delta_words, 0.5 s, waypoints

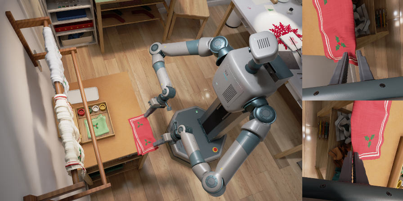R 148 1429 634, -46 84 -27, -80 -53 -28, 4. L 218 1428 429, -53 84 -7, 80 53 27, 22. Base. Camera 1448, 11 88 46, 99 -13 0

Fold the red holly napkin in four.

R right 1 up 2 away 1 open 26 L right 2 up 2 open 8 B500500500
